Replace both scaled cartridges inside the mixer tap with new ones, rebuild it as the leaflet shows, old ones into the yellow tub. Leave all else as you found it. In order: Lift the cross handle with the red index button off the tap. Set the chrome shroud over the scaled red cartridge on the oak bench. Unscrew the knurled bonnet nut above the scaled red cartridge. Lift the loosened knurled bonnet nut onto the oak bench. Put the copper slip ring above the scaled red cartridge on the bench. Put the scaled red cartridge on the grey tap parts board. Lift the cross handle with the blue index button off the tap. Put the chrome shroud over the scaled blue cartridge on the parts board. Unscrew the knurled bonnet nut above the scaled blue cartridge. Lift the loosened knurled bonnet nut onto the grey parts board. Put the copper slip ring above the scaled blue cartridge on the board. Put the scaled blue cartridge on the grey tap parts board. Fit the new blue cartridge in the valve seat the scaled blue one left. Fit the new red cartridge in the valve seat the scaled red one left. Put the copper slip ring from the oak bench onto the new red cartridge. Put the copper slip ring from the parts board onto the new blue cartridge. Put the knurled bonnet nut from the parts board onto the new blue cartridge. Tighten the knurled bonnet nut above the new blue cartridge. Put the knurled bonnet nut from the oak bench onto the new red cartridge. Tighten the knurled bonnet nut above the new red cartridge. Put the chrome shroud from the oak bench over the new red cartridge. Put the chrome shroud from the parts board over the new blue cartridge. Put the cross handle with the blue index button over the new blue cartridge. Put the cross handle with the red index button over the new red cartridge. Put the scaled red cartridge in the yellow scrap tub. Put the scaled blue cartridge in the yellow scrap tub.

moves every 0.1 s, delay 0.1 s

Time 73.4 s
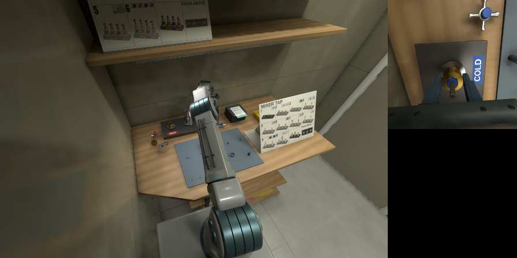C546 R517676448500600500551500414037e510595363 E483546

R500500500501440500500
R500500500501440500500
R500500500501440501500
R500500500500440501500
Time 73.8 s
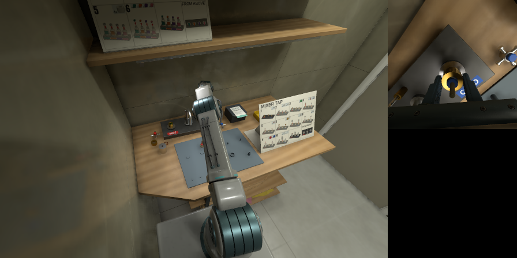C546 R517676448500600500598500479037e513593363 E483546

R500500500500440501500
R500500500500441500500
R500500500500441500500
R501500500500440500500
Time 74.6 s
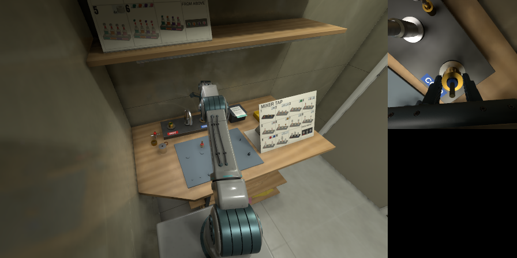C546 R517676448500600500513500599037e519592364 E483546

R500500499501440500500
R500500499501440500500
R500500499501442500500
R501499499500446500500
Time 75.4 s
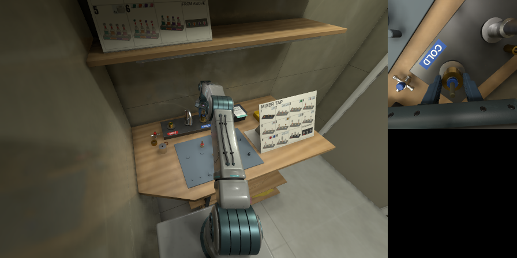C546 R518676448500600500409500541054e524592364 E483546

R499500500500499500500
hold
hold
hold
R499500500500512500500
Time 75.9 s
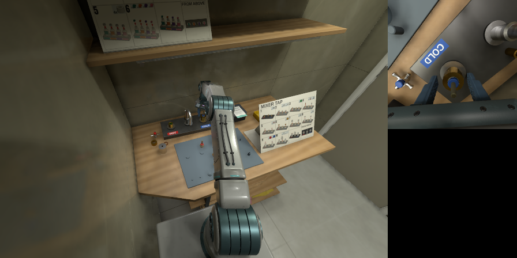C546 R517676448500600500409500540054e524592364 E483546

R499499500500525500500
R499499501500541500500
R500499501500551500500
R500500500500558500500
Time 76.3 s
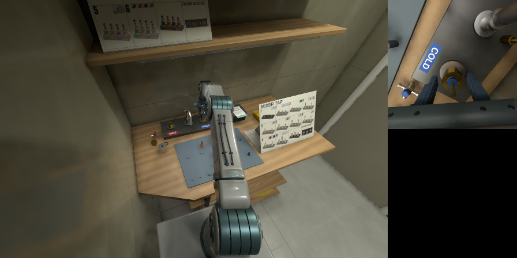C546 R517676448500600500431500573054e522592364 E483546

R500500500500559500500
R500500499500560500500
R500501499499560500500
R500500500499560500500
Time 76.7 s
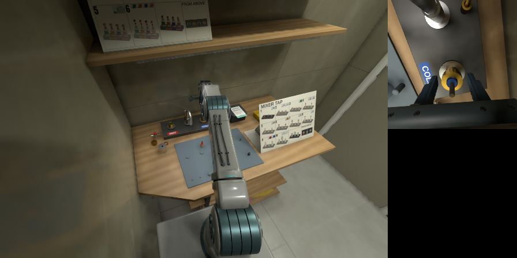C546 R517676448500600500506500600054e519592364 E483546

R500500500500560500500
R500500500500560500500
R500500499500560500500
R500500500500559500500
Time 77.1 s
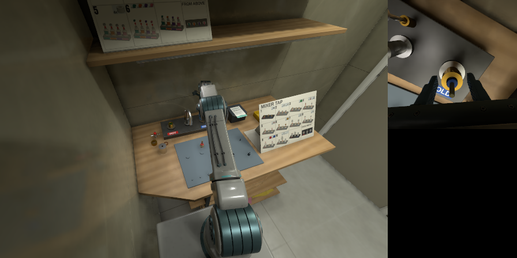C546 R517676448500600500578500563054e516592364 E483546

R500500500500559500500
R500500500500560500500
R500500500499560500500
R500500500500560500500e489505501
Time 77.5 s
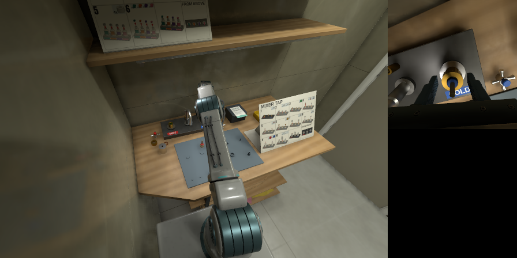C546 R517676448500600500599500485054e513593363 E483546

R500500500500560500500
R500500500500560500500
R500500500500559500500
R501500500500559500500
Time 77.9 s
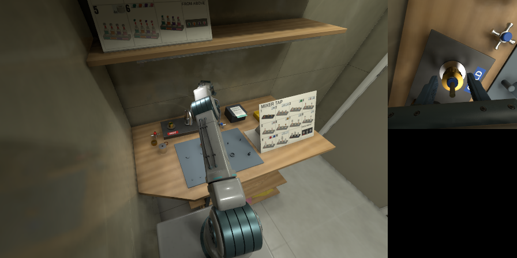C546 R517676448500600500556500417054e510594363 E483546

R500500500500559500500
R500500500500558500500
R500500500500555500500
R500500500500544500500
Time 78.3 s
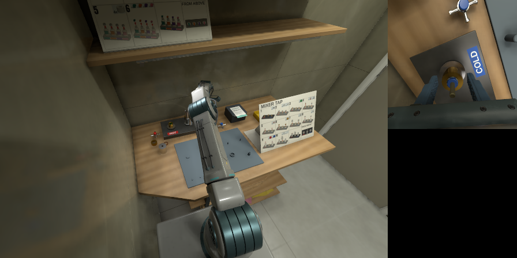C546 R517676448500600500479500402054e508596363 E483546

R500500500500530500460
R500500500500515500460
R500500501500506500463
hold
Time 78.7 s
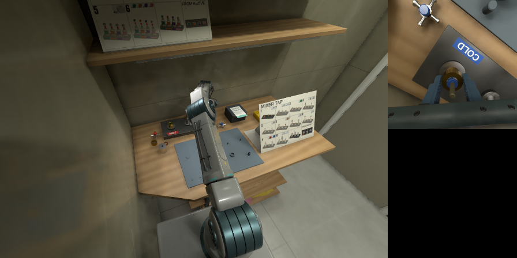C546 R517676448500600500445500416037e507596363 E483546

R500500501500498500500
R500500501500487500500
R500500500500475500500
R500500500500460501500
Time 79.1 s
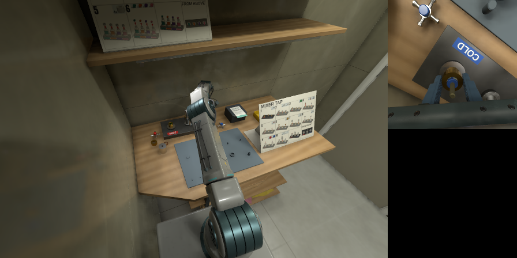C546 R517676448500600500454500411037e507596363 E483546

R500500500500448501500
R500500500500442500500
R500500500500440500500
R500500500500440500500
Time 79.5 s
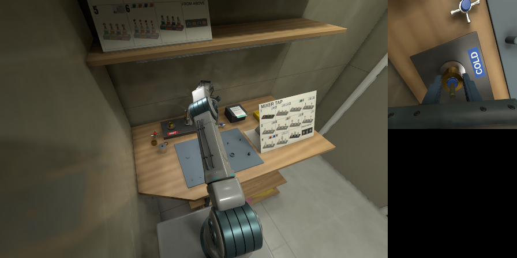C546 R517676448500600500522500402037e510595363 E483546

R500500500500440501500e504498499
R500500499500440501500
R500500499501440500500
R500500499501440500500
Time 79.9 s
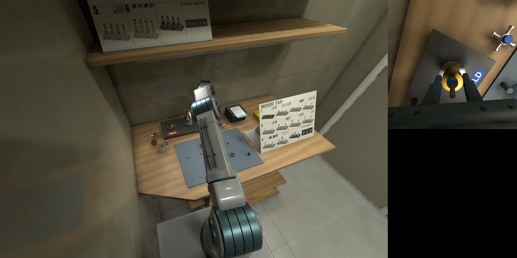C546 R517676448500600500587500450037e512593363 E483546

R500500499500440501500
R500499499500440500500
R501499499500440500500
R501499499500440500500
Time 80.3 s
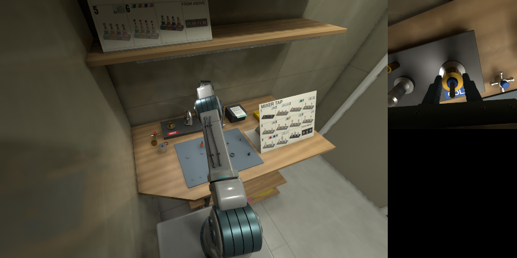C546 R517676448500600500595500530037e515592363 E483546

R501499499500441500500
R501499499500441500500
R501499500500440500500
R501499500500440500500
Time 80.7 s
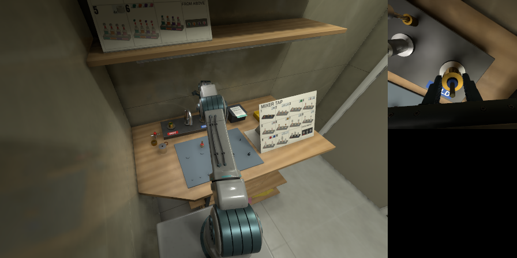C546 R517676448500600500543500590037e519592363 E483546

R501499500500440500500
R501499500500440500500
R501499500500440500500
R501499500500442500500
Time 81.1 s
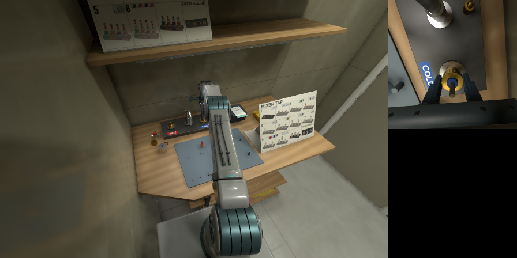C546 R517676448500600500462500593037e522592364 E483546

R500499500501446500500
R500499501501457500500
R500499501500470500517
R500499501500484501500
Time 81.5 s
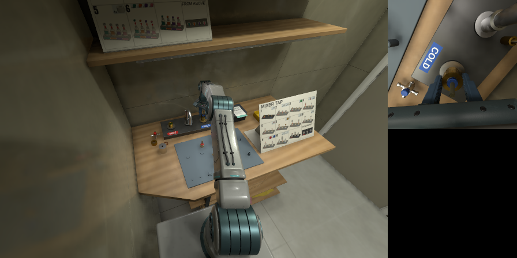C546 R517676448500600500413500549037e524592364 E483546

hold
hold
hold
hold
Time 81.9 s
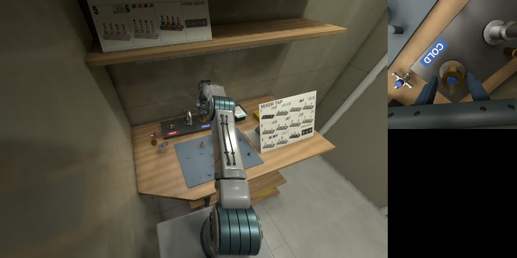C546 R517676448499600500409500540054e525593364 E483546

hold
R501500500500512500500
R500500500500525500500
R500500499500541500500e490497500
R500500499500551499500
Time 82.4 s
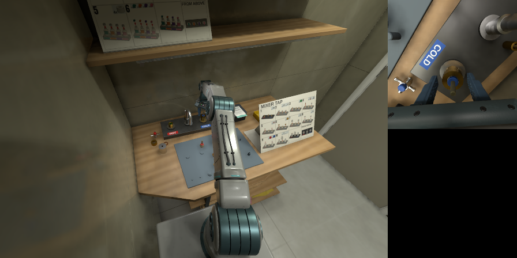C546 R517676448499600500420499560054e523592364 E483546

R500499499500557499500
R500500500499559500500
R500500500499560500500
R500501500500560500500
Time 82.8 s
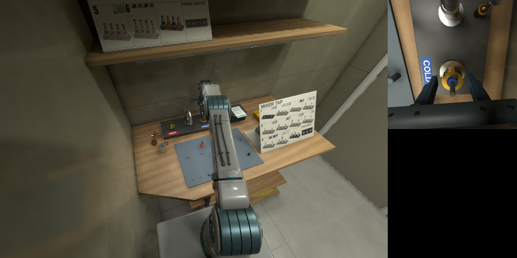C546 R517676448500600500486500599054e520592364 E483546

R499500499500560500500
R500500499500560500500
R500500499499560500500
R500500500500559500500
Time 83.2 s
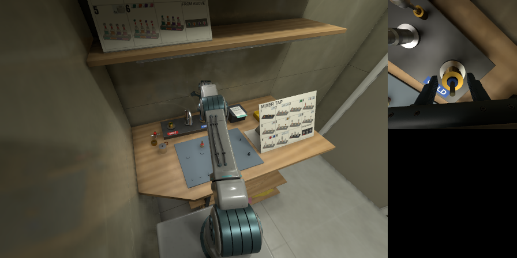C546 R517676448500600500563500577054e516592363 E483546

R500500500500559500500
R500500500500560500500
R500500500499560500500
R500500500500560500500
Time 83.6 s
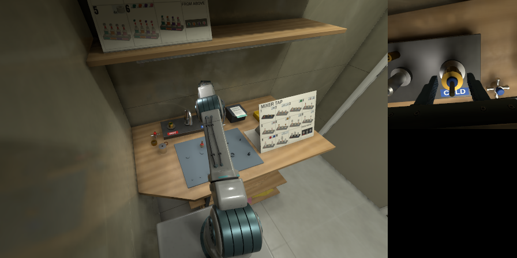C546 R517676448500600500600500506054e514593363 E483546

R500500500500560500500
R499500500500560500500
R500500500500560500500
R500500500500560500500
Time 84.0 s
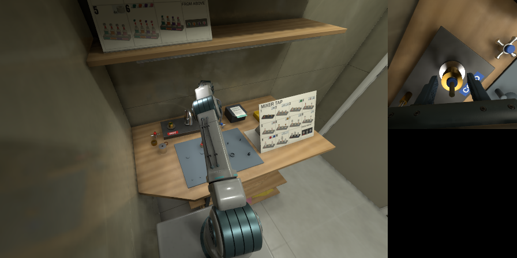C546 R517676448500600500572500431054e511594363 E483546

R500500500500560501500
R500500500500559501500
R500500500500558500500
R500500500499554500500e492507499
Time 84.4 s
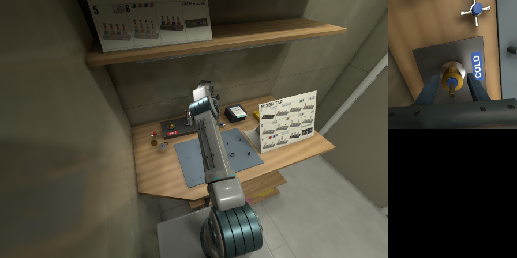C546 R517676448499600500498500400054e508595363 E483546

R500500500500543500500
R500500500500530500460
R500499501500516500460
R500500500500506500460
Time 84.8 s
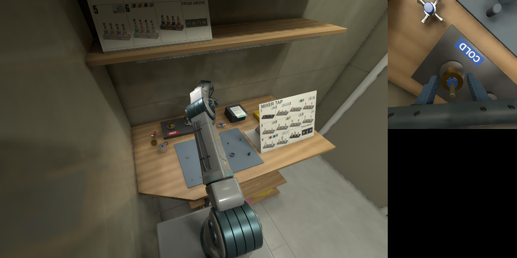C546 R517676448500600500447500415037e507596363 E483546

R500500500500500500490
R500500500500497500490
R500500500500488500490
R500500500500476500500
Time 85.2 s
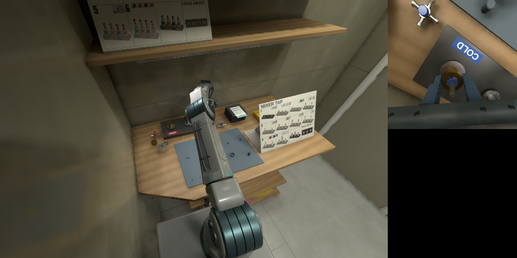C546 R517676448500600500447500415037e507596363 E483546

R500500500500460500500
R501500500500448500500
R501500500500442500500
R501500500501441500500
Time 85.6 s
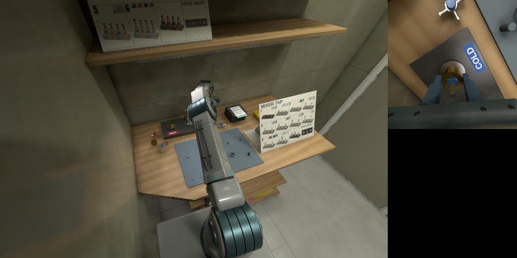C546 R517676448500600500502500400037e509595363 E483546

R501500500501440500500
R500500500501440500500
R500500499500440500500
R500500499500440501500
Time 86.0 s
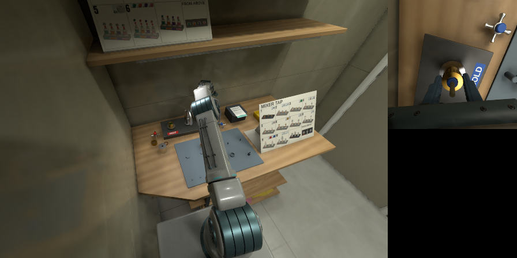C546 R517675448500600500575500433037e512593363 E483546

R500500499500440501500
R501500499500440501500
R501500499500440501500
R501500499500440501500e506498500
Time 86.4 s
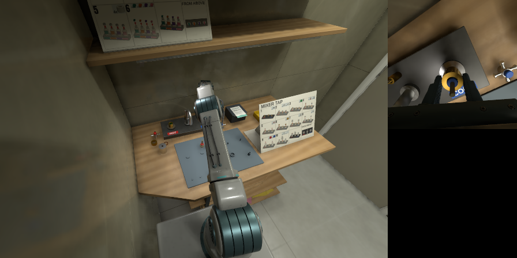C546 R517675448500600500599500510037e515592363 E483546

R501500499500441500500
R501500500500440500500
R501500500500440500500
R501500500500440500500
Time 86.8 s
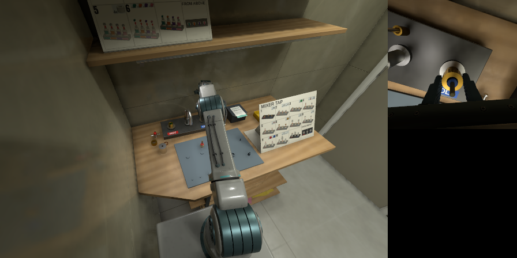C546 R517676448500600500560500580037e518592364 E483546

R501499500500440500500
R501499500500440501500
R501499500500440501500
R501499500501441500500
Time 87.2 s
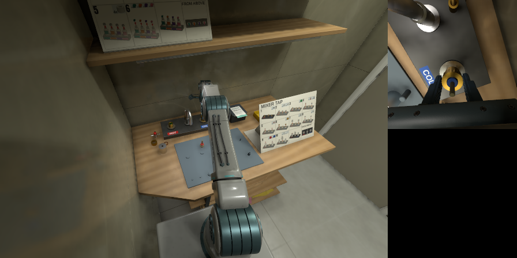C546 R517675448500600500482500598037e521592364 E483546

R501499500501442500500
R501499500501446500500
R500499500501457500500
R500499500500470500517
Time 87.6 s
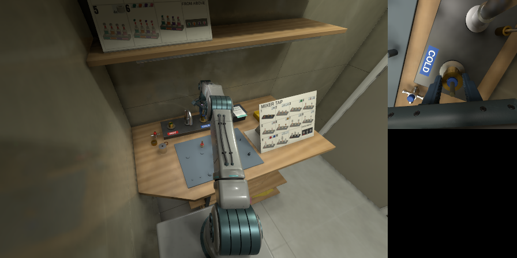C546 R517675448500600500418500558037e524592364 E483546

R500499500500484501500
hold
hold
hold
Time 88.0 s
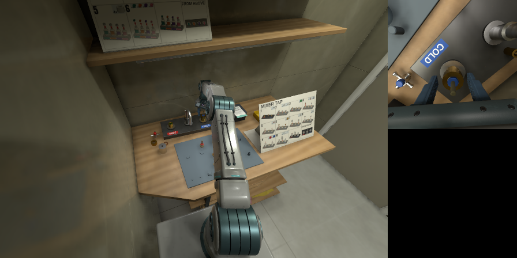C546 R517675448499600500409500540054e525592364 E483546

hold
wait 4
R500500500500511500500
R500500500500525500500
R500500500500541499500
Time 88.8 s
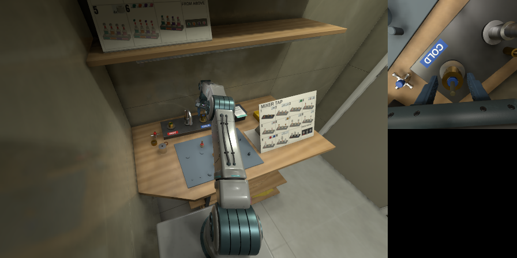C546 R517675448499600500413499549054e524592364 E483546

R500500499500551499500
R499500499500557500500
R500500499500559500500
R500500500499560500500
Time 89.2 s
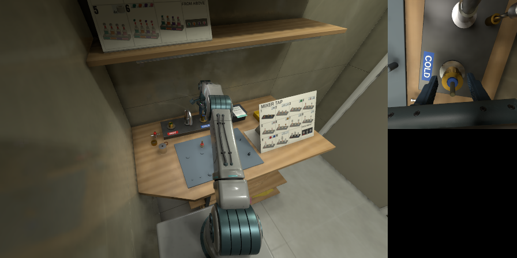C546 R517675448500600500465499594054e521591363 E483546

R500501500499560500500e488503500
R500501500500560500500
R500500499500560500500
R500499500500560500500
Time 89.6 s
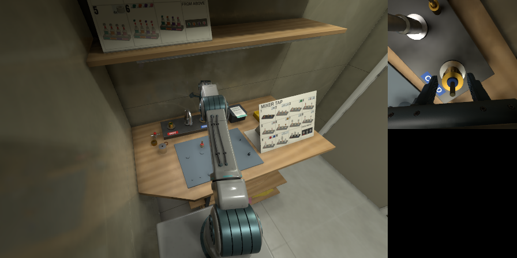C546 R517676448500600500546500589054e517591363 E483546

R500500500499560500500
R500501500499560500500
R500500500500559500500
R500499500500559500500
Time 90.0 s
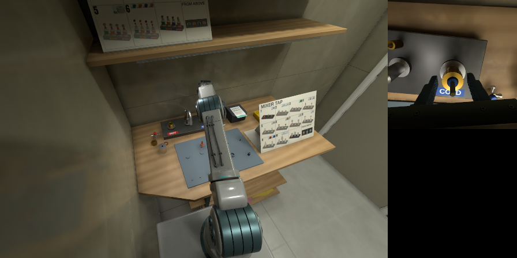C546 R517676448500600500596500526054e514592363 E483546

R500500500500560500500
R500501500500560500500
R500500499500560500500
R500500499500560500500
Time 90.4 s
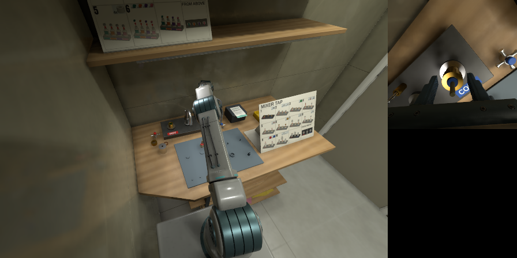C546 R517676448500600500585500447054e511593363 E483546

R499500500500560500500
R500500501500560500500
R500499501500559501500
R500499500500558501500
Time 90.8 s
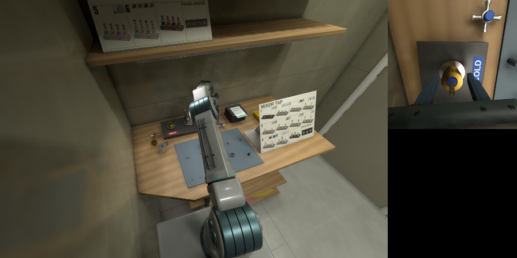C546 R517676448500600500518500402054e509594363 E483546

R500500500500554500500e492506500
R500501500500543500500
R499501500500530500460
R500499500500516500460
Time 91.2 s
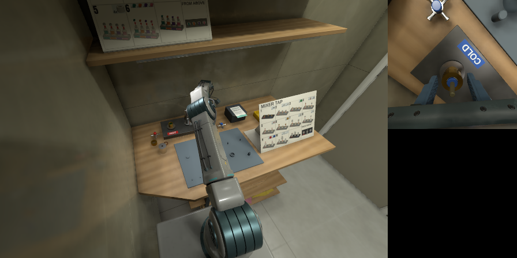C546 R517675448500600500453500412053e507595363 E483546

R501499500500506500461
hold
R500499499500498500500
R500499499500488500500
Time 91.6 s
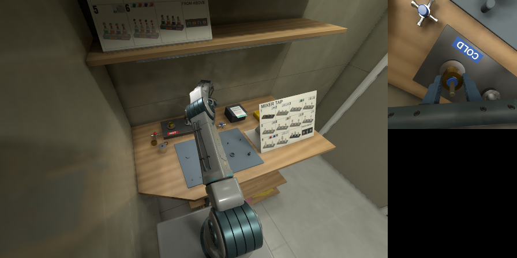C546 R517675448500600500445500417037e506595363 E483546

R500499499500475500500
R500499499500459500500
R500499499500448500500
R501499499500442500500
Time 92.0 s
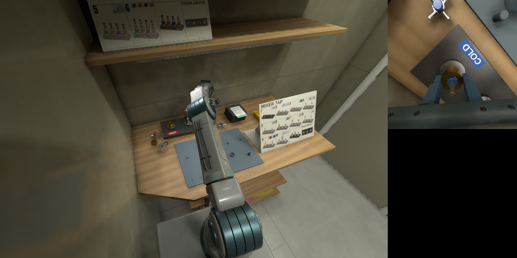C546 R517675448500600500482500402037e508595363 E483546

R501500499500441500500
R501499499500440500500
R500499499500440500500
R500499499501440500500
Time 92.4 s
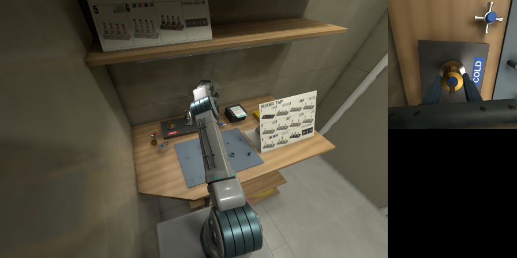C546 R517675448500600500559500420037e511593363 E483546

R500499499501440500500
R500499500500440500500e504498499
R500499500500440500500
R500499500500440500500
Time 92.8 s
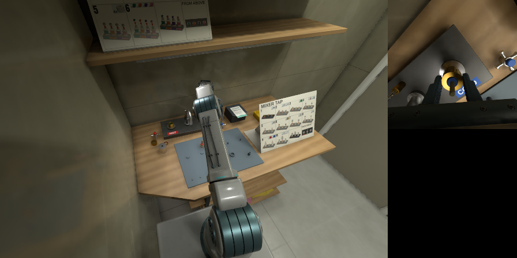C546 R517675448500600500599500489037e513592363 E483546

R500499500500440500500
R500499500500440500500
R500499500500440500500
R500499500500440501500
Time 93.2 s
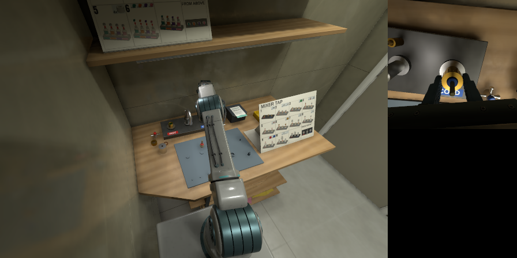C546 R517675448500600500575500566037e517591363 E483546

R500499500500440501500
R500498500500440500500
R500498500500440500500
R500497500500440500500
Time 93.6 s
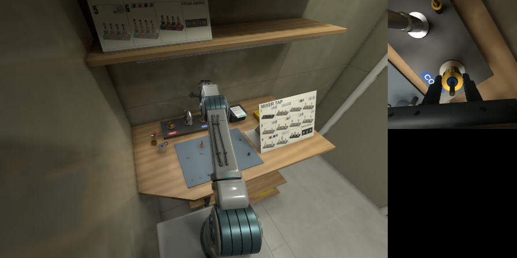C546 R517675448500600500502500600037e520591363 E483546

R500496500500441501500
R499496499500442501500
R499495499501445500500
R500495500501457500500
